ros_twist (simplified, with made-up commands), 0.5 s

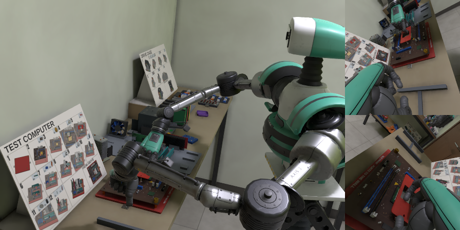R 487 -178 874, 11 0 -99, 25 97 3, 21, tips 17 22 107, 17 70 108, 7 45 63, -10 43 56, -22 42 51. L 526 194 967, 0 0 -100, -18 98 0, 8, tips 18 -30 107, 18 -64 108, 7 -44 74, -10 -41 66, -22 -39 60. Base. Camera 435 1057 1565, -1 -94 -35, -99 -3 10

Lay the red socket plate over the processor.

right_twist: {linear: {x: -0.002, y: -0.002, z: -0.015}, angular: {x: 0.01, y: 0.05, z: 0.00}}
right_gripper: {position: 0.005}
right_thumb: {thumb_x: 0.000, thumb_y: 0.000, thumb_z: 0.000}
right_index: {index_x: 0.000, index_y: 0.000, index_z: 0.000}
right_middle: {middle_x: 0.000, middle_y: 0.000, middle_z: 0.000}
right_ring: {ring_x: 0.000, ring_y: 0.000, ring_z: 0.000}
right_little: {little_x: 0.000, little_y: 0.000, little_z: 0.000}
left_twist: {linear: {x: 0.000, y: 0.000, z: 0.000}, angular: {x: 0.00, y: 0.00, z: 0.00}}
left_gripper: {position: 0.008}
left_thumb: {thumb_x: 0.000, thumb_y: 0.000, thumb_z: 0.000}
left_index: {index_x: 0.000, index_y: 0.000, index_z: 0.000}
left_middle: {middle_x: 0.000, middle_y: 0.000, middle_z: 0.000}
left_ring: {ring_x: 0.000, ring_y: 0.000, ring_z: 0.000}
left_little: {little_x: 0.000, little_y: 0.000, little_z: 0.000}
cmd_vel: {linear: {x: 0.000, y: 0.000}, angular: {z: 0.000}}
